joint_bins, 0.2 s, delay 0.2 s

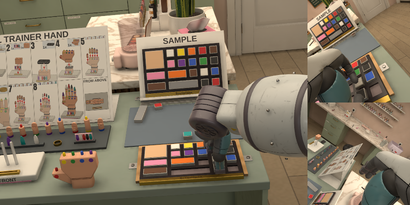R joints 119 54 -54 113 -103 106 -129, 647 -250 466, 0 0 -100, 100 0 0, 119, tips 21 -14 152, 30 130 154, 6 130 155. L joints 97 66 -90 107 115 -53 -63, 603 239 -14, 0 -6 -100, -1 100 -6, 15, tips 24 -33 134, 26 -83 135, 9 -54 84. Torso joints 471. Camera 718 1156 628, 2 -89 -45, -100 2 -10

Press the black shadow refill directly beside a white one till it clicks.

128 128 128 127 128 128 128 255 128 128 128 128 128 128 128 128 128 124 126 128 125 128 130 124 29 128 128 128 128 128 128 128 128 129 128
